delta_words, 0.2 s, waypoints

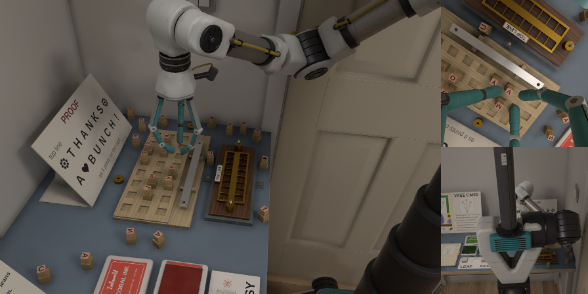R -71 544 647, 0 100 -1, -5 -1 -100, 23, tips 0 -27 200, 12 7 200, -12 7 200. Base. Camera 691, 3 64 77, 100 -5 0

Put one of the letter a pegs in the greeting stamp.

R near 3 tipaway 0t500500500i500500500m500500500 B505534484
